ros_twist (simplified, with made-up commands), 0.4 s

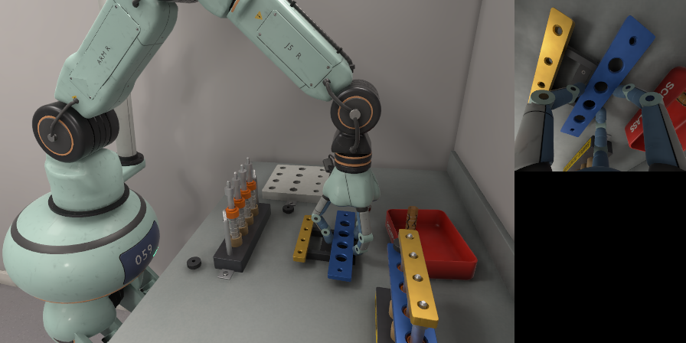R 515 -1 27, 0 1 -100, 100 -1 0, 43, tips 0 -33 147, 23 16 147, -24 15 147. Base. Camera 511 -525 406, -27 87 -41, 96 26 -7

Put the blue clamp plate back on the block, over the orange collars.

twist: {linear: {x: -0.014, y: 0.001, z: 0.050}, angular: {x: 0.00, y: 0.00, z: 0.00}}
gripper: {position: 0.029}
thumb: {thumb_x: 0.000, thumb_y: 0.000, thumb_z: 0.000}
index: {index_x: 0.000, index_y: 0.000, index_z: 0.000}
middle: {middle_x: 0.000, middle_y: 0.000, middle_z: 0.000}
cmd_vel: {linear: {x: 0.000, y: 0.000}, angular: {z: 0.000}}
